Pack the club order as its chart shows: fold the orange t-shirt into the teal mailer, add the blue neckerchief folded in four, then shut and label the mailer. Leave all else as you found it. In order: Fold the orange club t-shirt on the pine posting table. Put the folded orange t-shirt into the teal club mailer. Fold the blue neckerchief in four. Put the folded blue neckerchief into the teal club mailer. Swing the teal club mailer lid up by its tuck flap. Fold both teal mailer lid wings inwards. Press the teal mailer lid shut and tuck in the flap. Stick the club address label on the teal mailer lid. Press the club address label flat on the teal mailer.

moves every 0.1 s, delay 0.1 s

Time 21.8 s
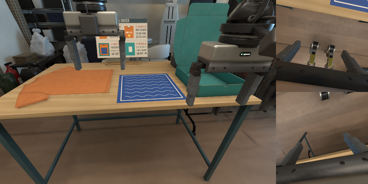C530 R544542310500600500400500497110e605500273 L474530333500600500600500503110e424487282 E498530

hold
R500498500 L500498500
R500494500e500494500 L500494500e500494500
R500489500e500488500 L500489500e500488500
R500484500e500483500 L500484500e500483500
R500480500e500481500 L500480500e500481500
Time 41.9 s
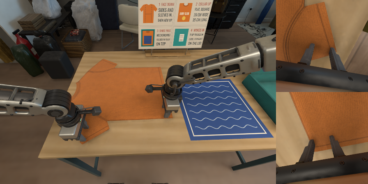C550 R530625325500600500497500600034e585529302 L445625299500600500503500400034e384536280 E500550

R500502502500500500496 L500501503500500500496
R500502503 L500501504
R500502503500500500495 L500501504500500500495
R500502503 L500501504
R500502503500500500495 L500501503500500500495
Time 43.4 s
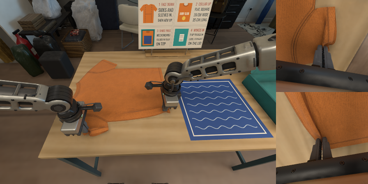C550 R530625329500600500497500600005e584530303 L445625303500600500503500400003e385536281 E500550

hold
hold
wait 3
R501500499 L500498500499500500500
R501498498499500500500 L500495499498500500500
R500496498497500500500 L500493498498500500500
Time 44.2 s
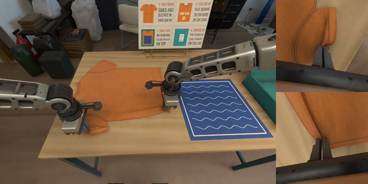C550 R530624329500600499497501600005e584530303 L445624303500600499503499400003e385535281 E500550

R500495498 L500492497498500500500
R500495498498500500500 L500492497498500500500
R500496497497500500500 L500493497497500500500
R500497492497500500500 L500495492497500500500
R500499487498500500500 L500498487497500500500
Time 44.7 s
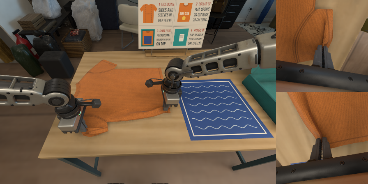C550 R530622327500600494497506600005e585529302 L445620301500600495503495400003e384534280 E500550

R501499485498500500500 L500499485497500500500
R501499484497500500500 L500499485497500500500e500498499
R501499484497500500500 L501499485497500500500
R501499485497500500500 L501499484497501500500
R500499485497500499500 L500499484497500500500
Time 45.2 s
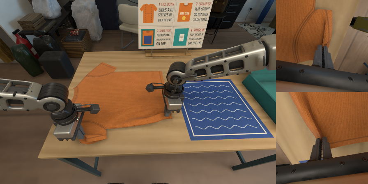C550 R531621319500599490497510599005e587528301 L445619293500599489503489401003e383533279 E500550

R500499485497500499500 L500499485497500500500
R500499485497500500500 L500499485497500500500
R501499485497500500500 L501499484497500500500
R501499484497500500500 L501499484497500500500
R501499484497500500500e502496499 L500499485497500500500
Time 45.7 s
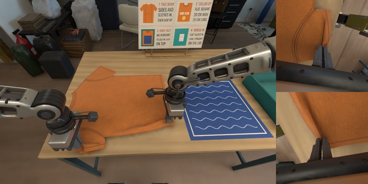C550 R531621310501599484497516599005e588528301 L445619284500599484503484401003e382534277 E500550

R501499485497500500500 L500499485497500500500
R500499485497500500500 L501499484497500500500
R500500485497500500500 L501499484497500500500
R500499485497500500500 L501499485497500500500
R501499485497500500500 L500499485497500500500
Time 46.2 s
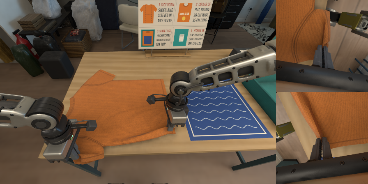C550 R531621302501598479497521598005e590528300 L445619276500598479503479402003e381535275 E500550

R501499484497500500500 L500499485497500500500
R501499484497500500500 L500499485497500500500
R500499486 L501499485497501500500
R500500492499500500500 L500499491
R500500497 L500499497
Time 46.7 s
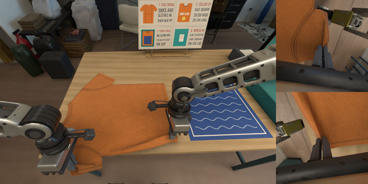C550 R531620294501597475497525597005e591528299 L446618268500597475503475403003e380536274 E500550

hold
hold
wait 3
R500497501498500500500 L500493507498500500500
R500495502496500500500 L499484514496500500500
R500495502495500500500 L499481516495500500500
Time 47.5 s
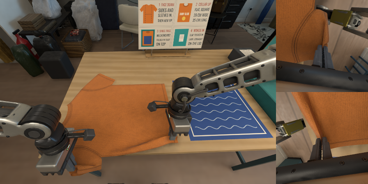C550 R531620294500596473497527596005e591528299 L446617269500596473503473404003e380535274 E500550

R500495502495500500500 L500482515495500500500
R500495503495500499500e500500500 L500482516495500500500e503489505
R500496503495500499500e497499502 L499483517495500499500e504489504
R500497503496500500500 L499483517495500500500
R500497503496500500500 L500484516496500500500
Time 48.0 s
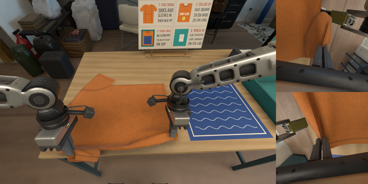C550 R531617295501593464497536593005e590528300 L445606278501594465503465407003e381529275 E500550

R500497504495500500500 L500487517496500500500
R500498504495500500500 L499490519495500500500
R500499504496500500500 L499492520495500500500
R500499504496500500500 L500492520496500500500
R500499504495500500500 L500495520496500500500
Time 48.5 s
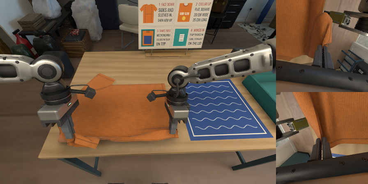C550 R531615297501590457497543590005e589529300 L445599288501590457503457410003e384527280 E500550

R500499504495500500500 L499498522495500500500
R499500505496500500500 L499499522495500500500
R499501504496500499500 L499500522496500500500e512499513
R500501504495500499500 L499504522496500500500e514500514
R500501505495500500500 L499508523496500500500
